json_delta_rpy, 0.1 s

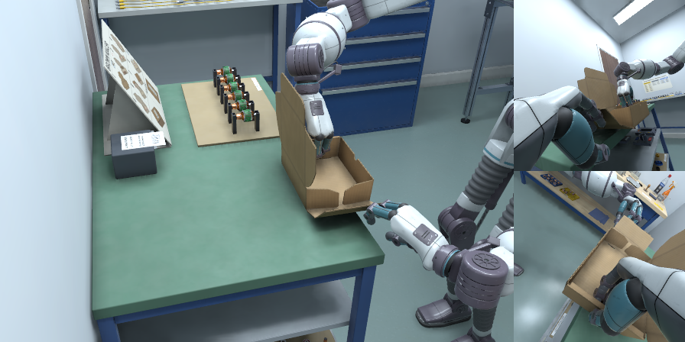R 636 -45 914, 4 -24 -97, -1 97 -24, 4, tips 25 38 153, 33 62 151, 8 62 151. L 592 298 909, 12 -78 -61, -52 47 -71, 35, tips 21 -31 153, 34 -85 155, 8 -87 155. Base. Camera 1106 1103 1656, -22 -81 -55, -96 26 0

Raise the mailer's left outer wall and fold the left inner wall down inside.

{"right": {"grip": 0.00}, "left": {"position": {"x": 6.5, "y": -6.8, "z": 10.2}, "rotation": {"roll": 0.7, "pitch": -2.5, "yaw": -3.1}, "grip": 0.33}}
